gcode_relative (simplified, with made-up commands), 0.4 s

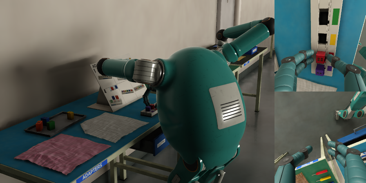R 249 -472 980, -1 0 -100, -2 100 0, 40, tips 0 -29 145, 12 28 146, -12 28 146. L 362 -29 847, 14 6 -99, -91 -38 -15, 34, tips 0 26 145, 12 -25 146, -12 -25 146. Base. Camera -1154 1159 1481, 78 -56 -28, -59 -81 -2

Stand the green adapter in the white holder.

T1 G91 G1 X0.0 Y0.0 Z0.0 A0.0 B0.0 C0.0 S39.9
T2 G91 G1 X1.9 Y7.8 Z29.5 A0.0 B0.0 C1.0 S41.2
T2 M100 (thumb) 0.0 3.4 0.0
T2 M100 (index) 0.0 -4.1 0.1
T2 M100 (middle) 0.0 -4.1 0.1
